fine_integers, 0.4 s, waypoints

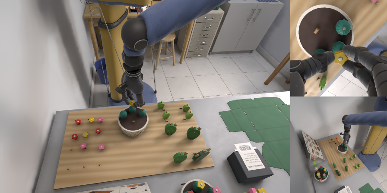R 246 -672 156, -3 3 -100, -86 51 4, 12, tips 0 -18 176, 15 16 178, -15 18 178. Base. Camera 411 -1127 740, -15 65 -75, 96 28 4
24635,-67246,15559,15523,-27128,-600,1235,0,-1782,17575,1517,1639,17786,-1517,1769,17772,0,0,0

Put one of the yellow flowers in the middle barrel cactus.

24567,-67254,14828,15525,-27129,-599,0,0,155,16734,1517,52,17179,-1517,175,17177,-2,-3,-3
